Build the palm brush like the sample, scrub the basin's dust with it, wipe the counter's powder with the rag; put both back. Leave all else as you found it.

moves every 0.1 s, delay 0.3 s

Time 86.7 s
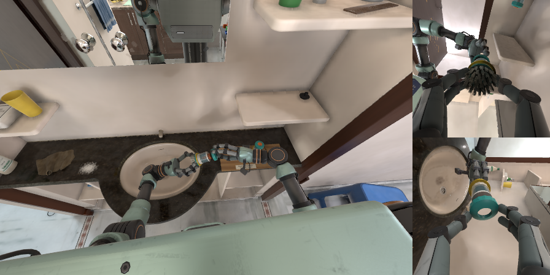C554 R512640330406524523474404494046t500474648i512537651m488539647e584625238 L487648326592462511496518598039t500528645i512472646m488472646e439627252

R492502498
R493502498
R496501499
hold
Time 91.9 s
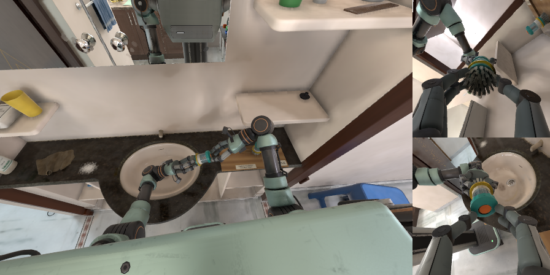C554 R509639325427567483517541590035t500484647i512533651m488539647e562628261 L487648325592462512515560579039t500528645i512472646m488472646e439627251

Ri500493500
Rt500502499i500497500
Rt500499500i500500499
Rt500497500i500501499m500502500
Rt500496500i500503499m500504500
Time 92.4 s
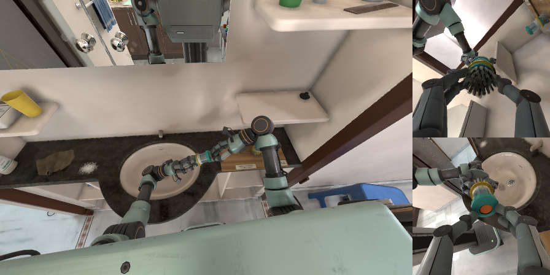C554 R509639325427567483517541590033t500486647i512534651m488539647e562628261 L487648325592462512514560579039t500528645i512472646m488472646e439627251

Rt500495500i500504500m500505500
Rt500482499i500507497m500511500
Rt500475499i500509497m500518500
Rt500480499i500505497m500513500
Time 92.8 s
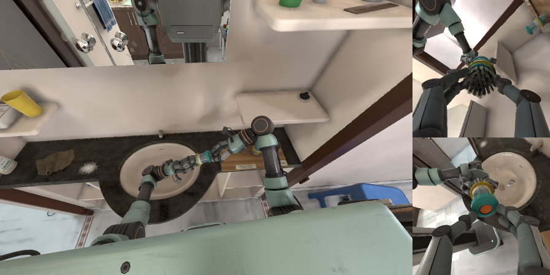C554 R509639325427566483517541590038t500483646i512536651m488540647e562628261 L487648325592462512514560579039t500528645i512472646m488472646e439627251

Ri500501498m500505499
Rt500497500i500498499m500498500
Rm500495500
Rm500494500
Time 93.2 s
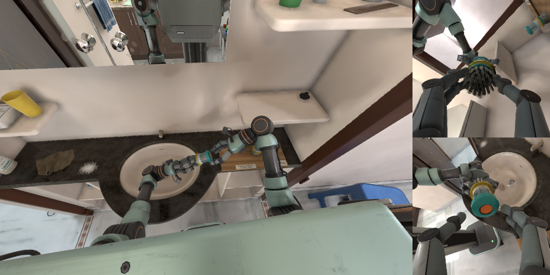C554 R509639325427566483516541590072t500461646i512544648m488556647e562628261 L487648325592462512514560579039t500528645i512472646m488472646e439627251

Ri500499500m500493500
Rm500493500
Rm500493500
Rm500493500
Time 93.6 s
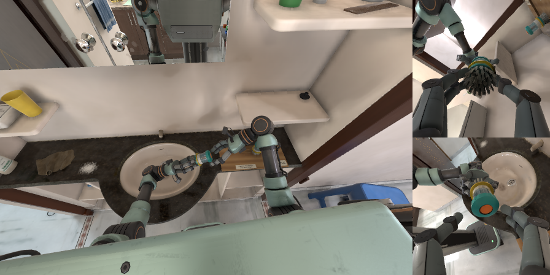C554 R509639325427566483516541590072t500458646i512542647m488552647e562628261 L487648325592462512514560579039t500528645i512472646m488472646e439627251

hold
hold
hold
L500499499499501500500
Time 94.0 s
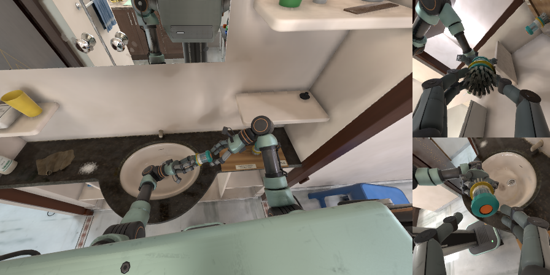C554 R509639325427566483516541590068t500458646i512541647m488544647e562628261 L487648325592462512514560579039t500528645i512472646m488472646e439627251

R500500499505498502500 L500499499491504499500
R500501499512495504500 L500499499481507497500
R500501499520492506500 L500499498468512495500
R500501499526490508500 L501499498459517494500
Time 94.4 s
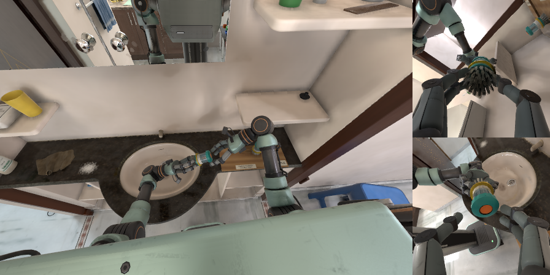C554 R509639325427566484515539591067t500458646i512541647m488542647e563628261 L487648326592462512516564575039t500528645i512472646m488472646e439627251

R499502499529488509500 L501499498453519493500
R499502500529487509500 L500498499452519493500
R499502501529487509500 L500499499452519493500
R499502501529486509500 L500499499451519493500
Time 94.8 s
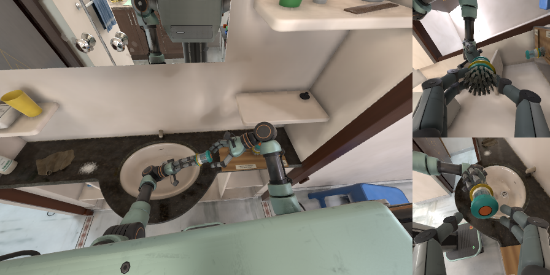C554 R508640325423563494502511599067t500458646i512541647m488541647e566629256 L487648325592463512531589534039t500528645i512472646m488472646e439628251

R499501501529486508500 L500499499451519493500
R499501500528486508500 L500499498452519493500
R498500500529485508500 L499499498451520493500
R498500500528484507500 L500499498452519493500
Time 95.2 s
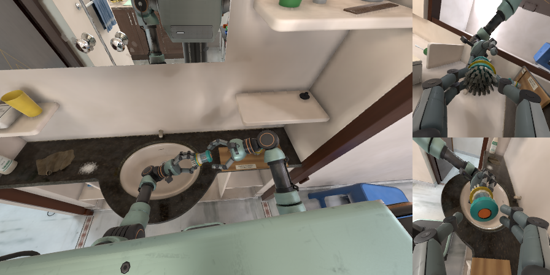C554 R508641327415552504482464591067t500458646i512541647m488541647e572629248 L487648325592464513538579452039t500528645i512472646m488472646e439628249

R498500501528484506500 L500498499452519493500
R498500501528484506500 L500498499452519493500
R498499500528484505500 L500498499452519493500
R498499500528483504500 L500499499451519493500
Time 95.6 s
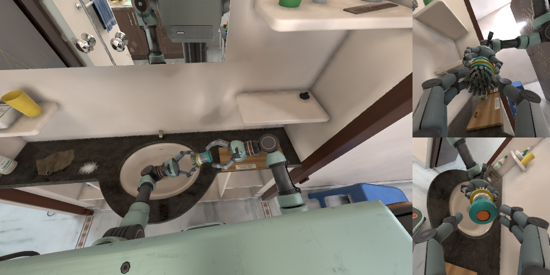C554 R507641327409542503469428563067t500458646i512541647m488541647e573628248 L487648325593465512521522405039t500528645i512472646m488472646e439628249

R497499500529483504500 L500499499452519493500
R497499499529483504500 L499499499452519493500
R498499499528484503500 L499498499452519493500
R498499499528484502500 L499498499451519493500
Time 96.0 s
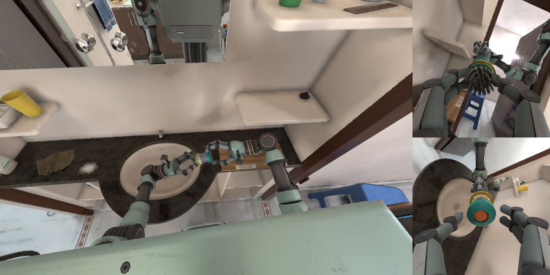C554 R506641328407537498464410526067t500458646i512541647m488541647e573628250 L487648325593465511497461408039t500528645i512472646m488472646e439628250

R498498499529485502500 L500498499451519493500
R499498499529486503500 L500498499453519493500
R499499498530486503500 L500499500451520493500
R499499499530488504500 L500499500452519493500
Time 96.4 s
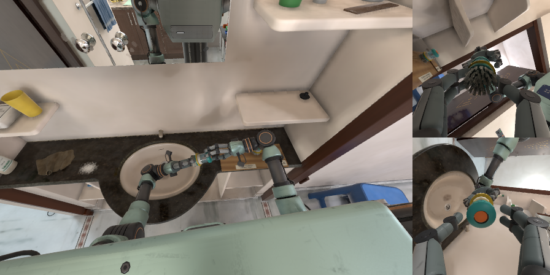C554 R505641328407536490468409474067t500458646i512541647m488541647e571628255 L487648325593465510470411467039t500528645i512472646m488472646e439628251

R500499500531488504500 L500499499451519493500
R500499499531488504500 L500499499451519493500
R500499499530488504500 L500499499452519493500
R500499499530488505500 L500499499451519493500
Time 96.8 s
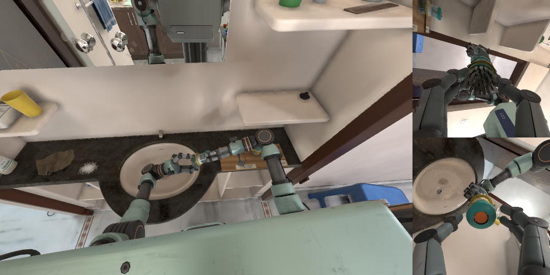C554 R505641328408536489480429432067t500458646i512541647m488541647e570628256 L487647325593463510463417541039t500528645i512472646m488472646e439627252

R500499499530488504500 L500499499452519493500
R500498499530489504500 L500500499452519493500
R499498499524491504500 L500499499461516494500
R500499499518493503500 L500499499471512496500
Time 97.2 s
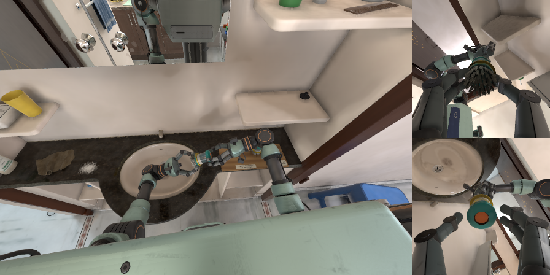C554 R505641328408536488496460409067t500458646i512541647m488541647e570628256 L487648325592462510474462589039t500528645i512472646m488472646e439627252

R500499499511496501500 L500499499483507498500
hold
hold
hold
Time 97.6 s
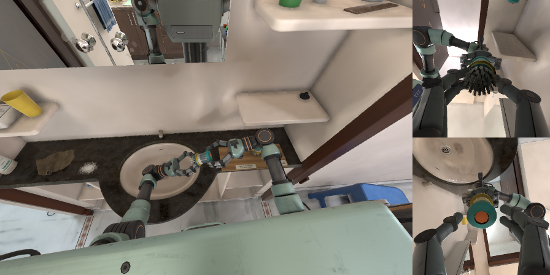C554 R505640328408536489509492401067t500458646i512541647m488541647e570628256 L487648326592462511494514599039t500528645i512472646m488472646e439627252

Rt500507500i500492500m500492500
Rt500512500i500488500m500488500
Rt500512500i500488500m500488500
Rt500512500i500488500m500488500
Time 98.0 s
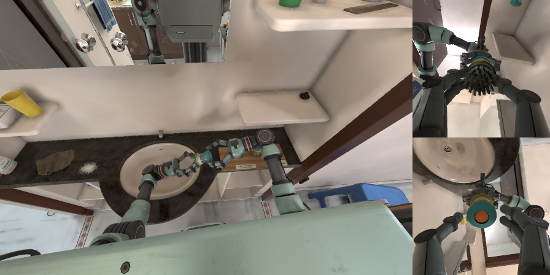C554 R505640328408537489509492401063t500459646i512540647m488540647e570628256 L487648325592462511494515599039t500528645i512472646m488472646e439627252

Rt500501500i500499500m500495500
Rt500510497i500493498m500494498
Rt500520493i500486496m500487496
Rt500528490i500480494m500481494
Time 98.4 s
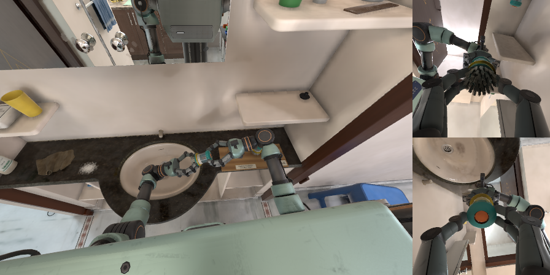C554 R505640328408537489509492401046t500467647i512531647m488531647e570628256 L487648325592462511494515599039t500528645i512472646m488472646e439627252

Rt500526491
Rt500526491i500479494m500480494
hold
hold
hold
